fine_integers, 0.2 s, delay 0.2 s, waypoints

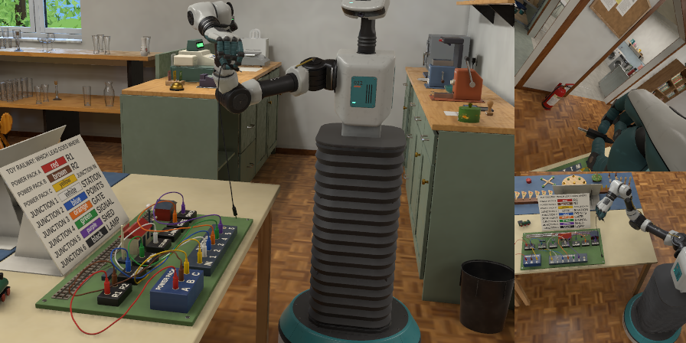R 525 -368 1235, 30 20 -93, 59 73 35, 1, tips 19 35 106, 19 56 107, 6 45 62, -10 43 56, -22 42 51. Base. Camera 2238 28 1416, -95 -18 -26, -19 98 2
52512,-36810,123494,9884,27124,4396,53,1861,3479,10583,1863,5574,10746,632,4489,6250,-976,4338,5564,-2190,4182,5096,0,0,0

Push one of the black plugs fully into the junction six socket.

56295,-39693,116023,10059,24905,1032,0,1941,4690,9989,2083,4483,10070,629,4497,6317,-986,4300,5569,-2135,4122,5154,4,3,0
